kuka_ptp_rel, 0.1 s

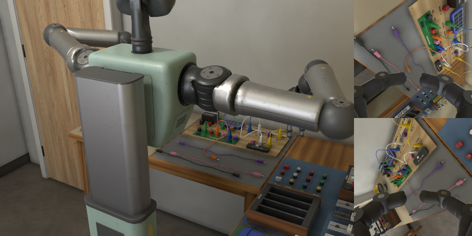R joints 107 100 -100 130 -52 7 -101, 479 -344 283, 55 44 -71, -49 -52 -70, 16, tips 0 -18 129, 23 103 129, 0 16 131, -23 98 133. L joints 122 70 -121 133 -52 0 -62, 477 209 248, 35 -38 -86, 73 -46 50, 16, tips 0 18 129, 23 -102 129, 0 -16 131, -23 -103 129. Torso joints 777. Base. Camera -862 -695 849, 77 49 -40, 52 -85 -3

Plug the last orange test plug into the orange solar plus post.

R: PTP_REL {A1 0.02, A2 0.03, A3 0.02, A4 0.06, A5 -0.03, A6 -0.01, A7 0.03}
R: GRIP(15.7)
L: PTP_REL {A1 -2.76, A2 -5.06, A3 0.56, A4 -1.90, A5 0.88, A6 0.26, A7 5.09}
L: GRIP(16.4)
